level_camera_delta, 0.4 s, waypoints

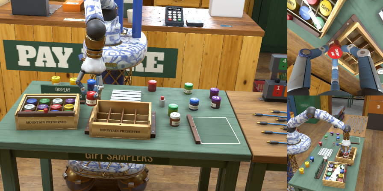R -176 606 1282, -7 100 -4, 98 7 19, 38, tips 0 -27 147, 23 13 146, -23 13 146. Base. Camera 760, 2 43 90, 100 -4 0

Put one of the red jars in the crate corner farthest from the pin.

R535515463503442504485t500506498i495497498m507495497 B500500500
